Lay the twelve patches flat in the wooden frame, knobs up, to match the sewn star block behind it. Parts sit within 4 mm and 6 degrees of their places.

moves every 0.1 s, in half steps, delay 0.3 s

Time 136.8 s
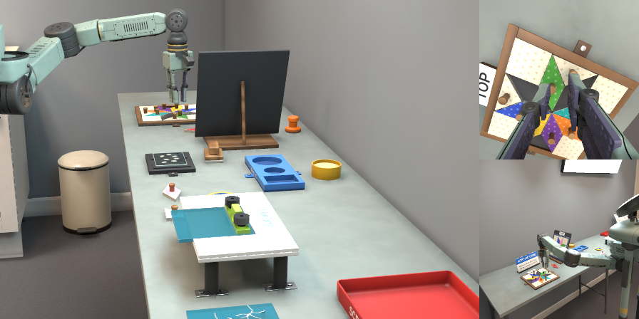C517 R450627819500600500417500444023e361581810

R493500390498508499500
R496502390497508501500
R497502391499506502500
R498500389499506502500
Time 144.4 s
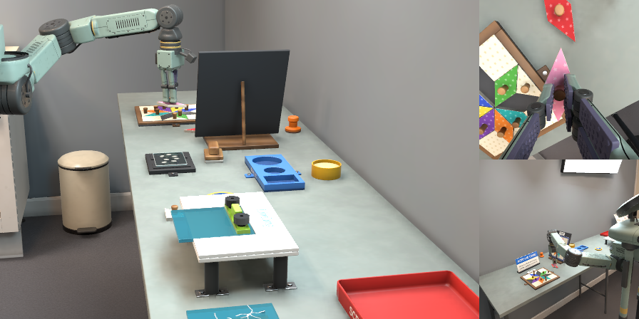C517 R447623802500600499461499408012e358579811

R533524596501482498500
R530538579503484499500
R523548556504488498500
R515544529
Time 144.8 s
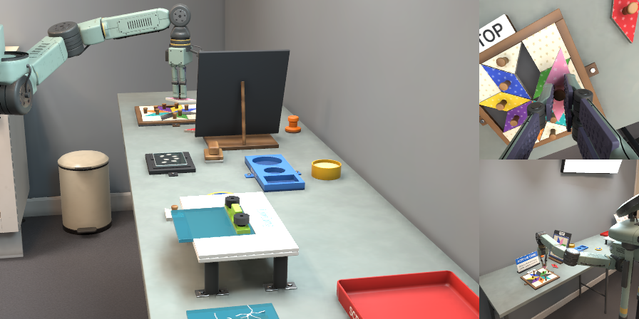C517 R453625824499600498474498403012e365581810

R507534512
R503520502
R503506499500500500500
R501500498
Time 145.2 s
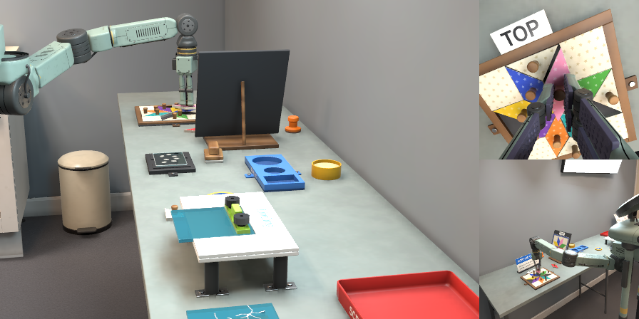C517 R457634835500600500481500402012e371586809

hold
hold
R501504498500498500500
R501508498
R500512500500498500500
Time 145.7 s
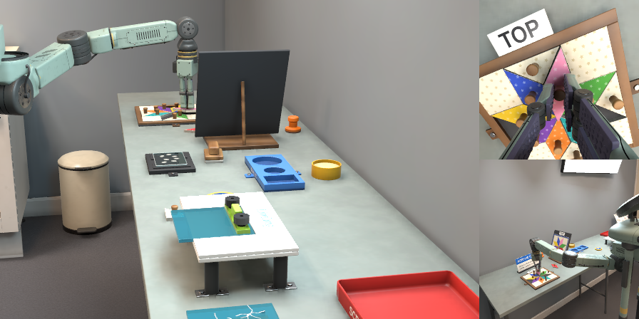C517 R457636835500600500481500402012e371587809

R500514500
R500514500
R500512500
hold
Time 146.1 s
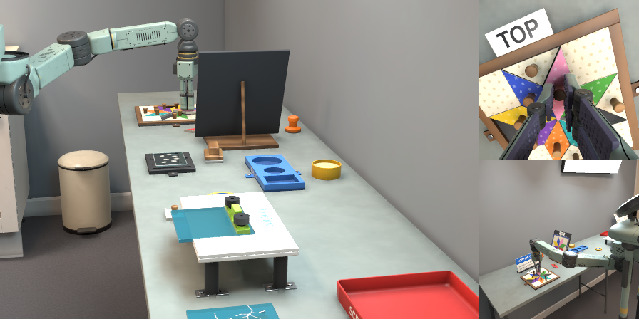C517 R457637835500600500482500402012e371588810

hold
hold
R500500500500500500510
hold
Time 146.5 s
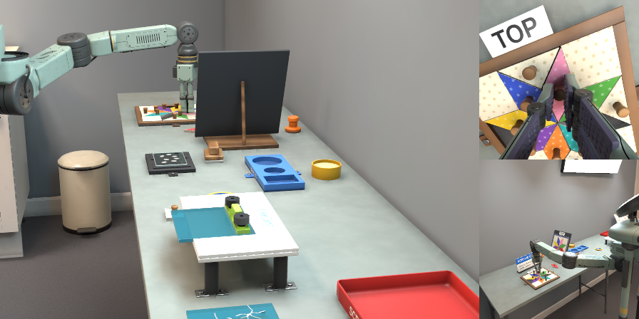C517 R457640835500600500482500402012e371589810

hold
hold
hold
hold
R501486498
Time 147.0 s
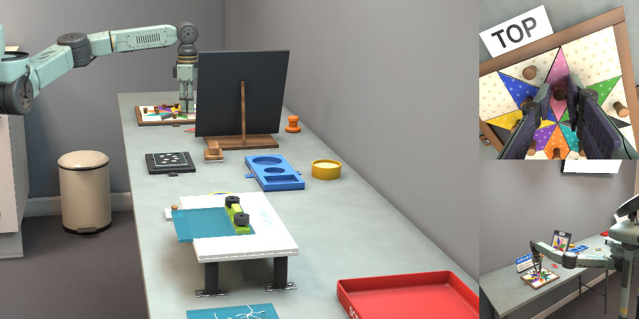C517 R457640835500600500482500402022e370589810

R501462496
R505440482500496500500
R510430459500492500500
R519438434500486500512
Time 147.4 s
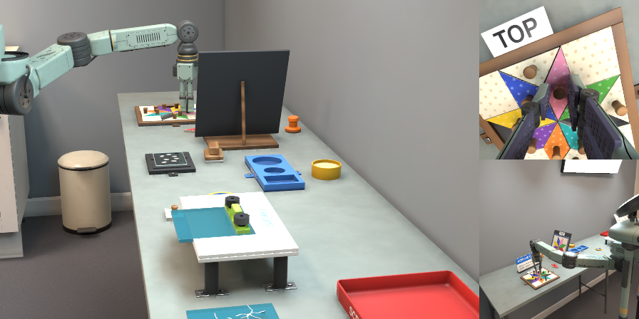C517 R457638835500600500482500402022e371589810

R523460417500482500500
R526482409499482502500
R528494402499482502500
R527502403500482500500
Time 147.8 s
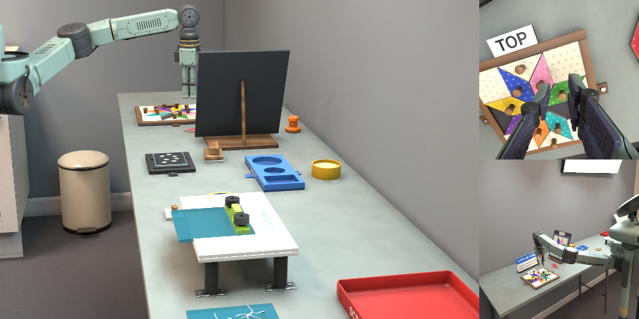C517 R460625824501600500490500401025e372582807

R526508402500482500500e525502490
R525516411498484499500
R520526425498486499500
R513532451499488502500
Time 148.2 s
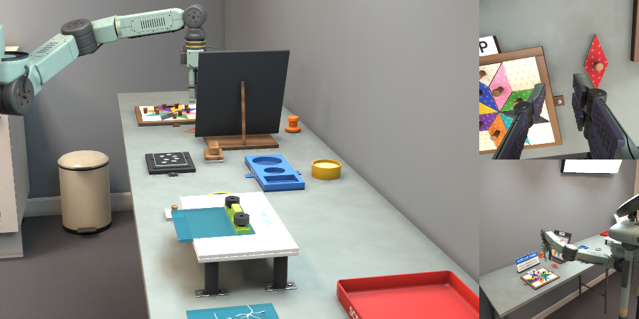C517 R466624804500600501504501400034e376579805

R508530474
R504524491498496499500
R500512500
R499502502
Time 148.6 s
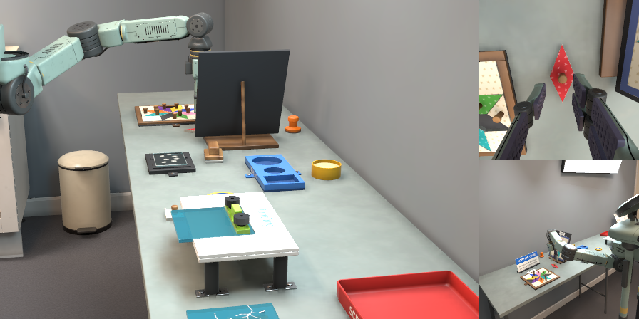C517 R470629790500600500513500401034e381580803

hold
hold
R500524500
R499546502500498500500
R499550502
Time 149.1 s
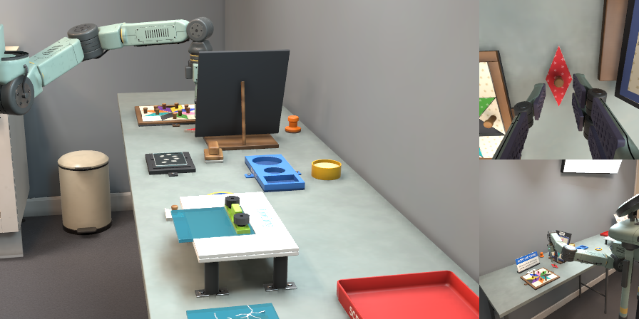C517 R470631789500600500515500401034e381582804

R500534500500500500466
R500520500
hold
R500502500
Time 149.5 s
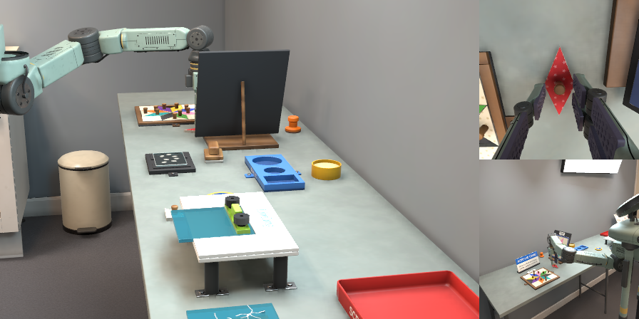C517 R470639789500600500515500401034e381585805

hold
hold
hold
hold
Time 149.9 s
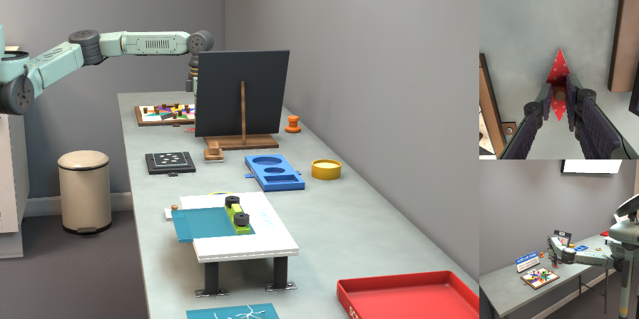C517 R470641790500600500515500401014e381586805

hold
R496472502
R493446507500498500500
R485434519500484500500
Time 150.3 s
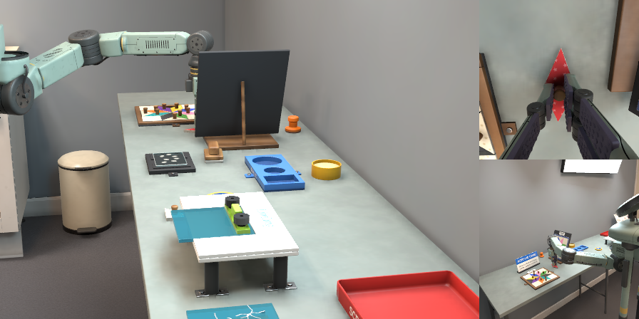C517 R470641790500600500515500401012e381586805

R477440528500472500500
R473454535500464500500
R473470535499462502500
R471482536499462502500
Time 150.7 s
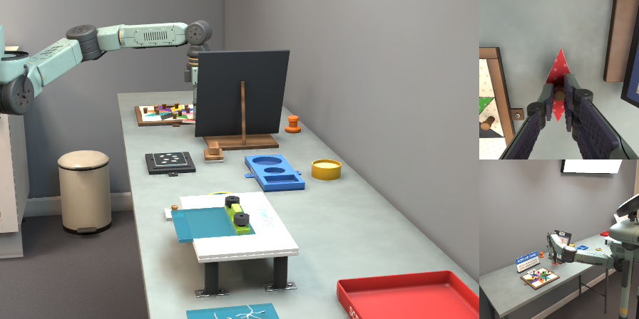C517 R468632791501600500520500402012e379582805

R469486537500462500500
R468490539502462501500
R468494539502462501500
R468498539500462500500
